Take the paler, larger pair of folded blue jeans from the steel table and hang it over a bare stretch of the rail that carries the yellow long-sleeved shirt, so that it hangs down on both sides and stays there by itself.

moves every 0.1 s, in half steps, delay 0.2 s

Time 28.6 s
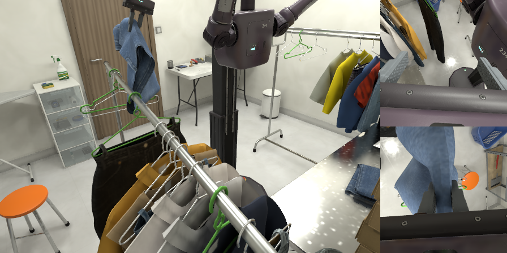C528 R442530511468593484415464460021e542475526 L618502537424564485489510599110e680497625

hold
hold
hold
hold
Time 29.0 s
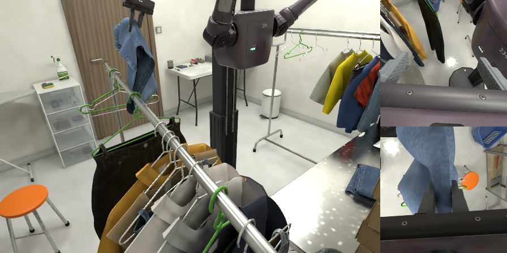C528 R442530511468593484415464460021e542475526 L618502537424564485489510599110e680497625

hold
hold
hold
hold
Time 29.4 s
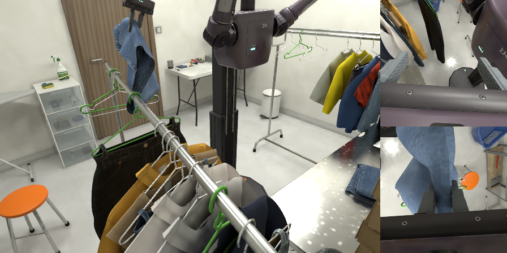C528 R442530511468593484415464460021e542475526 L618502537424564485489510599110e680497625

hold
hold
hold
hold
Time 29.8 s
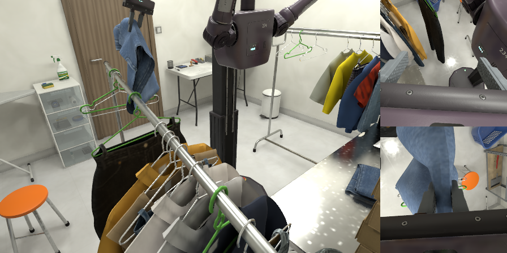C528 R442530511468593484415464460021e542475526 L618502537424564485489510599110e680497625

R493510503
R483526498
R471542493501500502500
R463552489
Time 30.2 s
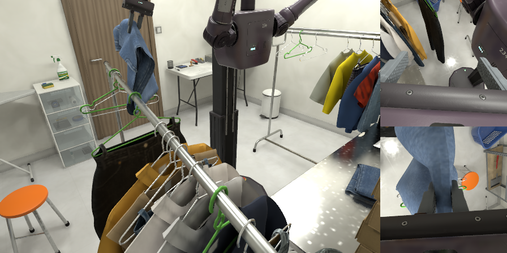C528 R441532511468593484415464460021e541475525 L618502537424564485489510599110e680497625

R457558486
R455558485
R455552485
R455548483
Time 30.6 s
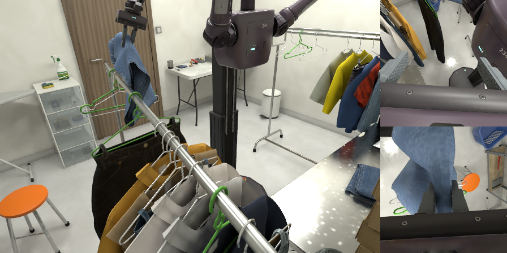C528 R433545507468594485415465460021e533478519 L618502537424564485489510599110e680497625

R455544483
R457544486
R467544488500500503500
R475542492e473514489
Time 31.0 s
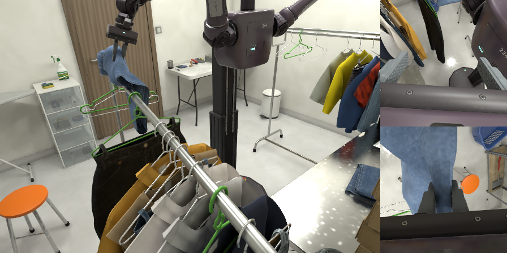C528 R422557502468594485415465460021e522481514 L618502537424564485489510599110e680497625

R486538496
R494532499
R500528503
R501520504
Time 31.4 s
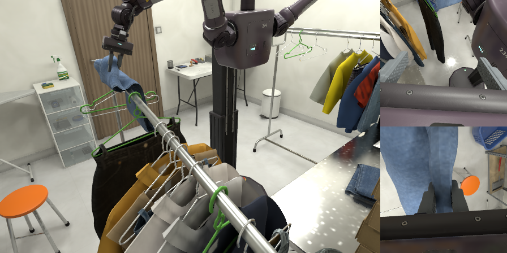C528 R418566500468594485415465460021e515484511 L618502537424564485489510599110e680497625

R501512504
hold
R501502504
R501502504
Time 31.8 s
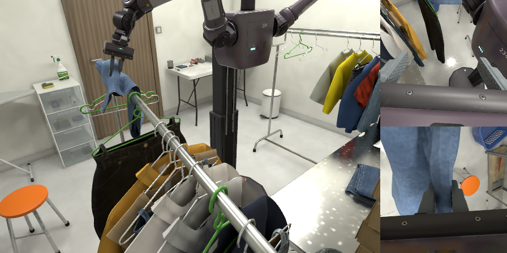C528 R418570500467593485416464460021e514486510 L618502537424564485489510599110e680497625

hold
hold
hold
hold
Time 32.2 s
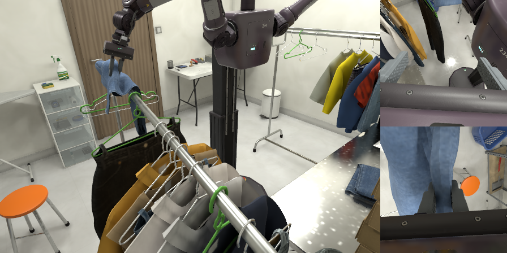C528 R418570500467593485416464460021e514486510 L618502537424564485489510599110e680497625

hold
hold
hold
hold
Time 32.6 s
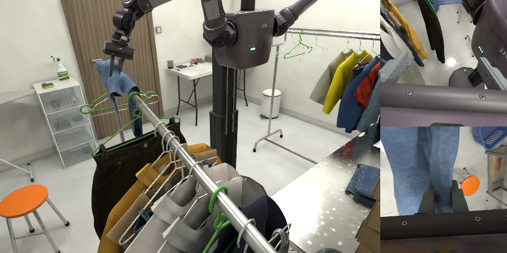C528 R418570500467593485416464460021e514486509 L618502537424564485489510599110e680497625

hold
hold
hold
hold
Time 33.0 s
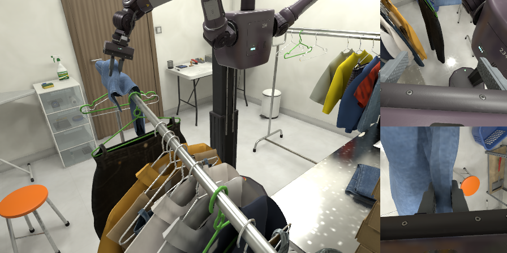C528 R418570500467593485416464460021e514486509 L618502537424564485489510599110e680497625

hold
hold
hold
hold
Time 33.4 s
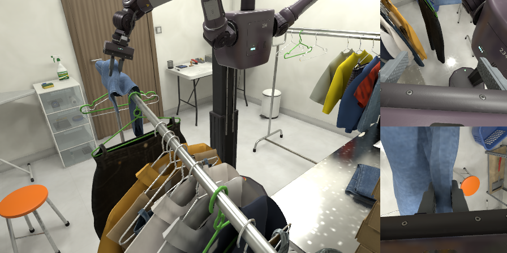C528 R418570500467593485416464460021e514486509 L618502537424564485489510599110e680497625

hold
hold
hold
hold
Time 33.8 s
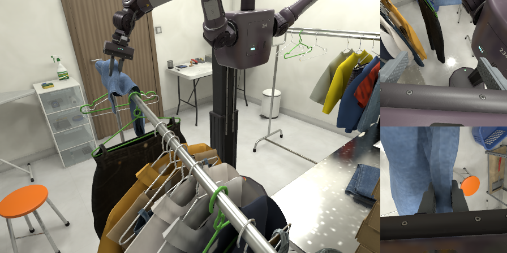C528 R418570500467593485416464460021e514486510 L618502537424564485489510599110e680497625

hold
hold
hold
hold
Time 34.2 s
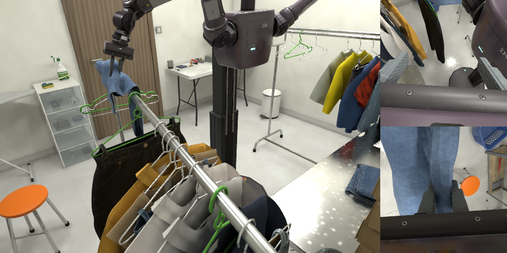C528 R418570500467593485416464460021e514486510 L618502537424564485489510599110e680497625

hold
hold
hold
hold
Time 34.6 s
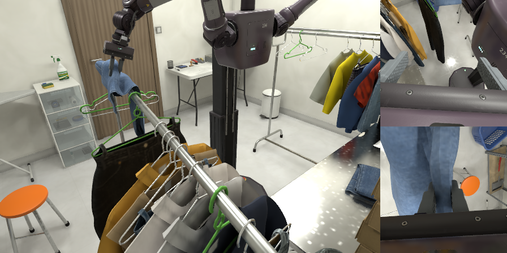C528 R418570500467593485416464460021e514486510 L618502537424564485489510599110e680497625

hold
hold
hold
hold
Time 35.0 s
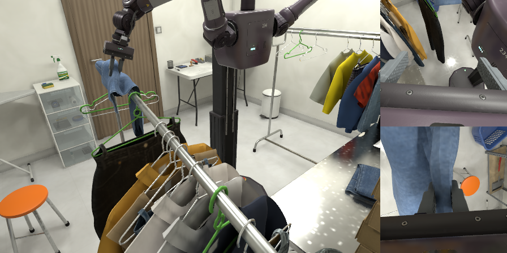C528 R418570500467593485416464460021e514486510 L618502537424564485489510599110e680497625

hold
R501504504
R502504506
hold
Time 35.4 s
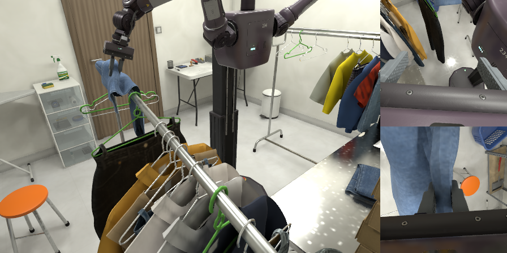C528 R418570500467593485416464460021e514486510 L618502537424564485489510599110e680497625

R501506504500500500510
R500504503500500500505
hold
hold
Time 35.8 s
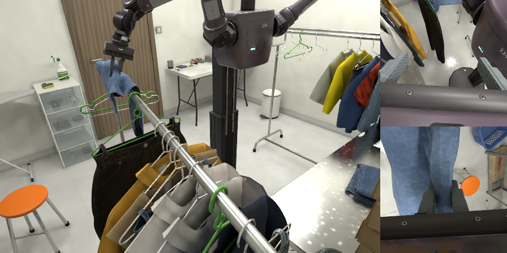C528 R418570500468593485416464460021e514486509 L618502537424564485489510599110e680497625

hold
R503498503500500500503
hold
R500498503
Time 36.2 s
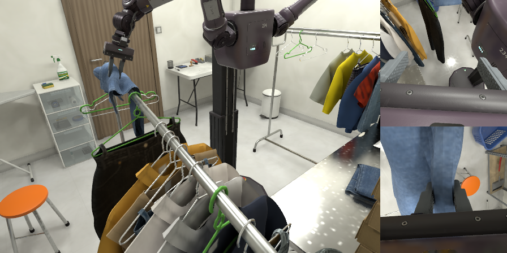C528 R418571500468593485416464460027e514486509 L618502537424564485489510599110e680497625

hold
R501500504
R501500504500498500508
R497498503
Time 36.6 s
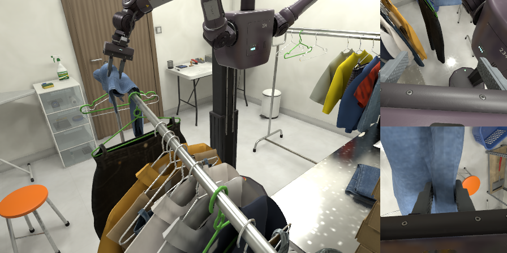C528 R418571500468593485416465460033e514486509 L618502537424564485489510599110e680497625

R494498499500500500509
R494498499
R496500501497500500508
R493500501
